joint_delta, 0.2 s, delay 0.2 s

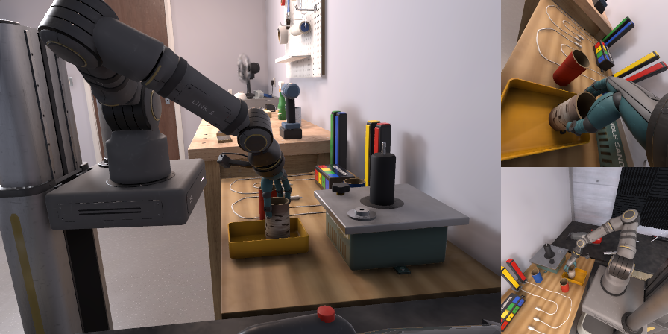R joints 92 59 69 133 -37 28 -63, 358 -25 86, 0 0 -100, 47 88 0, 53, tips 13 6 105, 18 72 105, 4 72 105. Torso joints 560. Base. Camera 334 -767 365, -4 97 -24, 100 2 -5

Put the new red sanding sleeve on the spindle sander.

R515496527501511524495513t500493500i500508500m500507500 B500500500
